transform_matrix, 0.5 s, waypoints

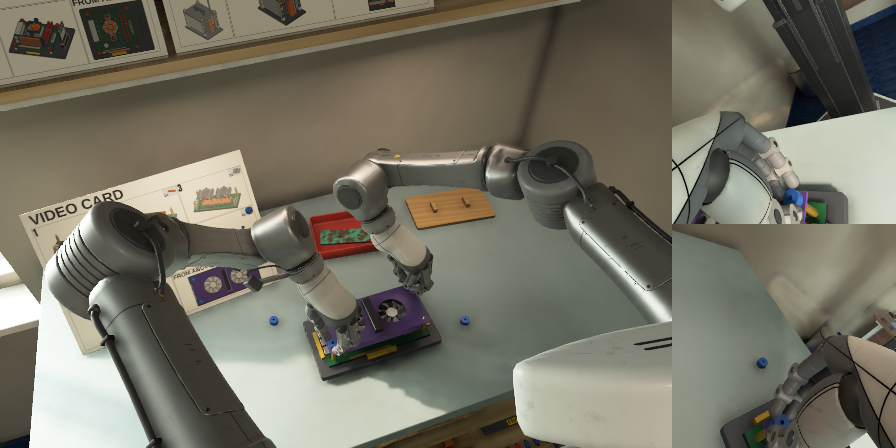R 608 -88 907, 0 -1 -100, -83 -56 1, 10, tips 17 38 133, 25 60 133, 7 69 136, -11 47 60. L 527 96 907, 0 0 -100, 83 56 0, 13, tips 16 -36 133, 26 -66 135, 7 -63 135, -11 -46 60. Base. Camera 33 223 1734, 67 -19 -72, -31 -95 -3
right matrix: 0.558 -0.830 -0.005 0.608 -0.830 -0.558 -0.005 -0.088 0.002 0.007 -1.000 0.907; gripper: 0.010; thumb: 0.017 0.038 0.133; index: 0.025 0.060 0.133; middle: 0.007 0.069 0.136; ring: -0.011 0.047 0.060
left matrix: -0.565 0.825 -0.003 0.527 0.825 0.565 -0.002 0.096 0.000 -0.004 -1.000 0.907; gripper: 0.013; thumb: 0.016 -0.036 0.133; index: 0.026 -0.066 0.135; middle: 0.007 -0.063 0.135; ring: -0.011 -0.046 0.060
base: 0.000 0.000 0.000

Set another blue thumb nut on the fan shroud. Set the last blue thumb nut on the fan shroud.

right matrix: 0.562 -0.827 -0.004 0.607 -0.827 -0.562 -0.003 -0.086 0.000 0.005 -1.000 0.907; gripper: 0.032; thumb: 0.014 0.027 0.134; index: 0.026 0.075 0.135; middle: 0.007 0.075 0.136; ring: -0.011 0.044 0.070
left matrix: -0.565 0.825 -0.002 0.527 0.825 0.565 -0.002 0.097 -0.001 -0.003 -1.000 0.906; gripper: 0.032; thumb: 0.014 -0.026 0.134; index: 0.026 -0.074 0.135; middle: 0.007 -0.075 0.135; ring: -0.011 -0.044 0.070
